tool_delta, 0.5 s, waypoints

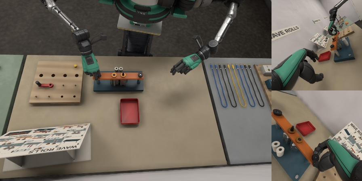R -144 786 437, 2 100 1, 36 0 -93, 20, tips 12 27 124, 24 61 125, 5 64 126, -10 42 56, -22 42 51. L 300 749 455, -42 87 -27, 74 50 46, 50, tips 15 -14 124, 24 -79 126, 6 -79 126, -10 -41 66, -22 -39 59. Base. Camera 924, 9 91 40, 100 -9 0

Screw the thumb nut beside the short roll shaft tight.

R494500501500499536485t508534486i497484494m500482491r500501500l500500500 L500499500500500500501t500500500i500499500r500500500l500500500 B500500500
